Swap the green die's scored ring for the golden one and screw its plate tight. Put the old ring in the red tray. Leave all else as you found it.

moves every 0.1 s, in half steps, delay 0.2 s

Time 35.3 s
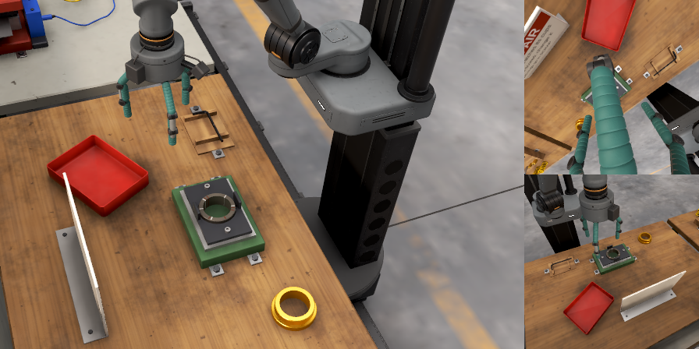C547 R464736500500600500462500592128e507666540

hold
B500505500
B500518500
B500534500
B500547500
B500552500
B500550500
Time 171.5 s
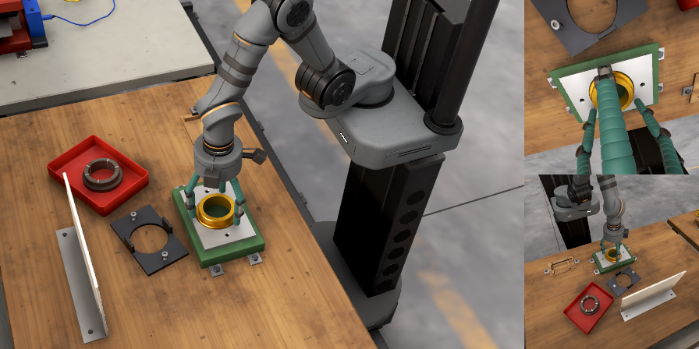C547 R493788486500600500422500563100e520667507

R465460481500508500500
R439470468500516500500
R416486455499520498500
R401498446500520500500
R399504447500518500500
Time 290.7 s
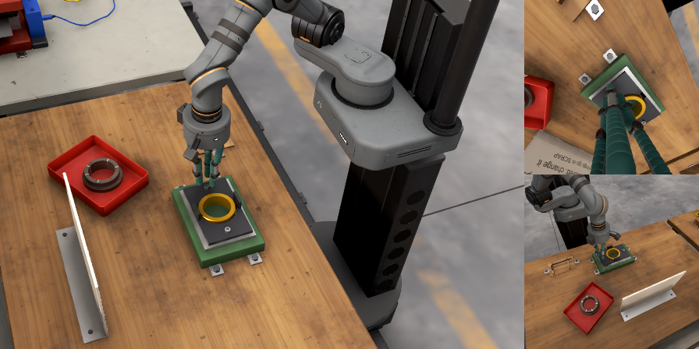C547 R487781503500600500591500541020e518679544

R504444538502500499540
R503462527502500499538
R501482513
hold
hold
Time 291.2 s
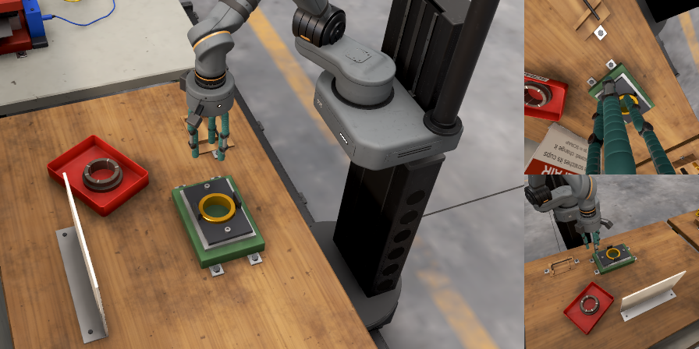C547 R488766512499600500591501541056e523670553

hold
hold
R503502501499502498500
R504508500500504496500
R509516500501504493500
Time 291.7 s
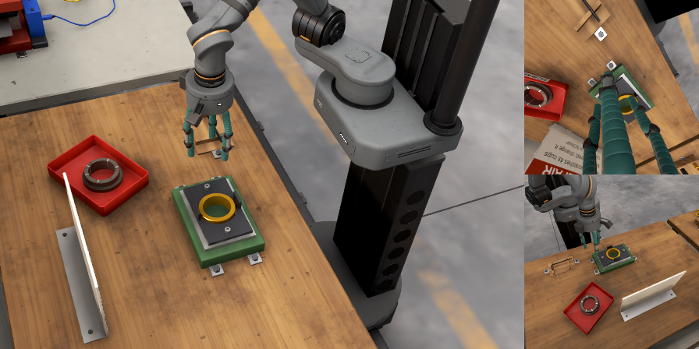C547 R488766512500600500591500541072e523670554

R515522500500506491500
R522528501500510487500
R528536503501514484500
R534544502502516479500
R539548504501520478500e480530489
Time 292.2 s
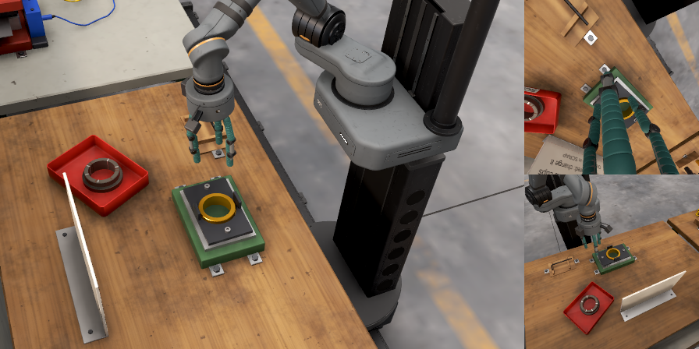C547 R492772512509600500593492535072e521672552

R543550507504526474500e476534491
R548554513506532469500
R552558523510538465500
R555556534515546460500
R552544542519552460500e446536502
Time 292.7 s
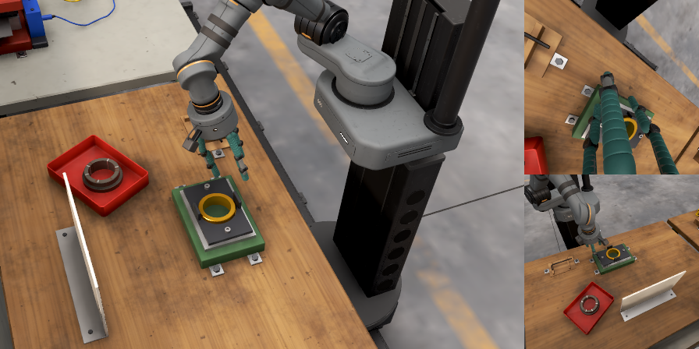C547 R503785515533594500594467511072e514680549

R572548566530554451500e434546499
R496496491495496504500
hold
R496496491497498499503
hold
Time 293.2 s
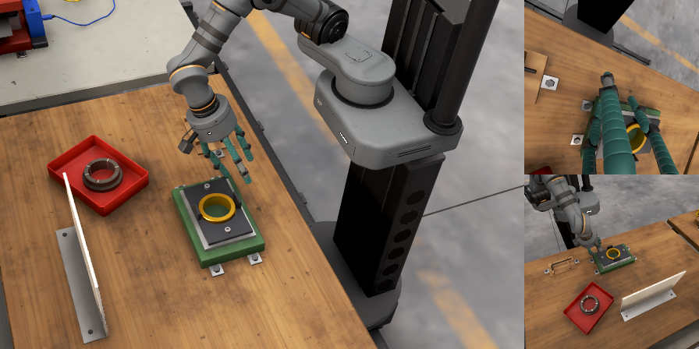C547 R505787515539592495592461497071e510683549

hold
R500494500
R498488501
R499480503
R500472504
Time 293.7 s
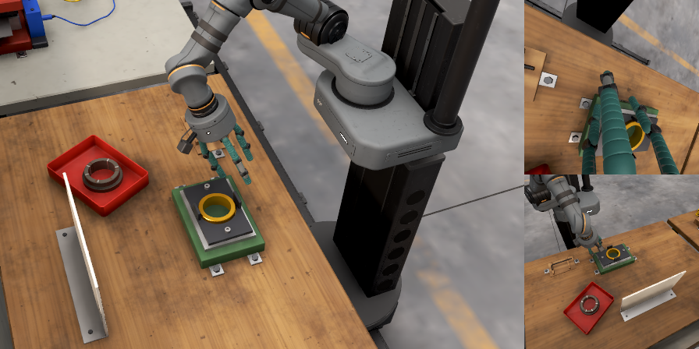C547 R505787515540591495591459498075e509683549

R500462509
R494452511
R485440516
R475428518
R470420520
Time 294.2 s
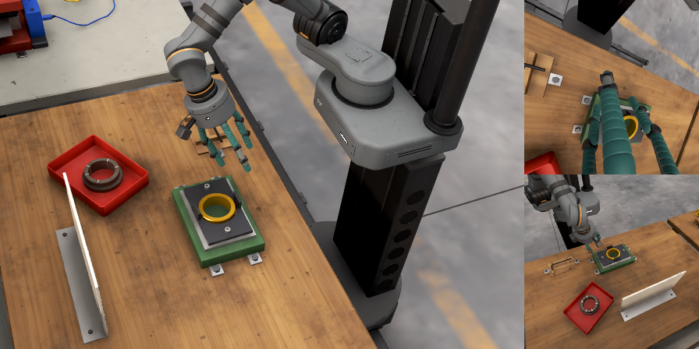C547 R504777517540591495591460498075e512678553

R469418523502500499500
R471420522
R472426521
R479444516
R484464509
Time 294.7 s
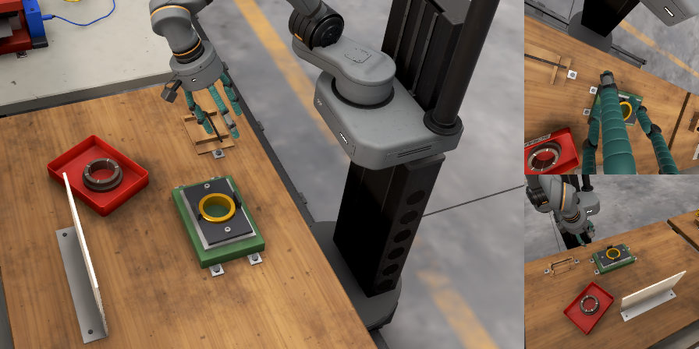C547 R496753524540592495592460497075e513670559

R493484503
hold
hold
hold
hold
hold
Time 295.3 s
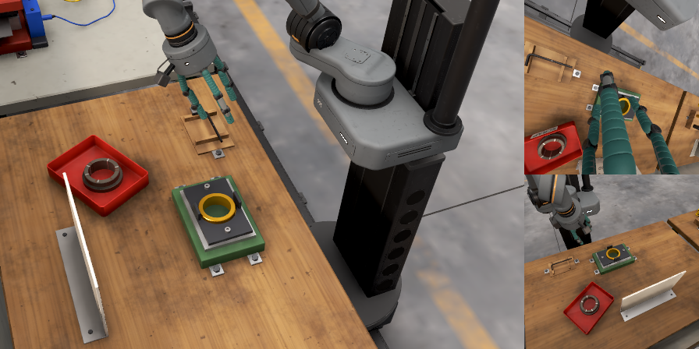C547 R494749525540591496591460497075e512669559

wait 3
R498500501500502500500
R496500502500504500500
R493500503500506500500
R488500503500508500500
R485500505500512500500
R484500507499514498500
R481500511499516498500e490494507
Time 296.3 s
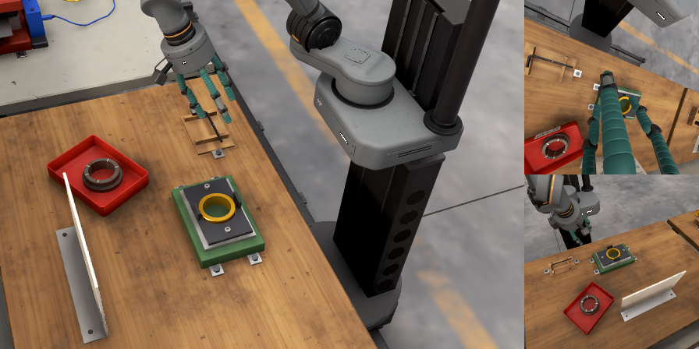C547 R492749525540591494591460492075e511669560

R479500512500520500500e492490506
R476500509500522500500e494490505
R475500512502524499500e492494506
R475500513502526499500e493494508
R474500514500528500500e493492508
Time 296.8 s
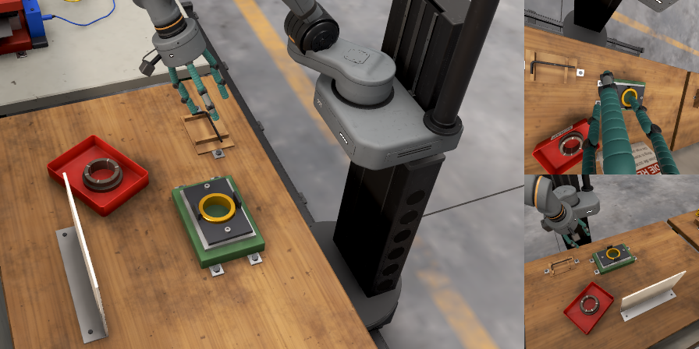C547 R487749528539591487588459478075e509668562

R472498515499530498500e494490507
R474500514499532498500e494492507
R474500516501534497500e499492507
R475500518502536499500e502492505
R475500518502538499500e503490503
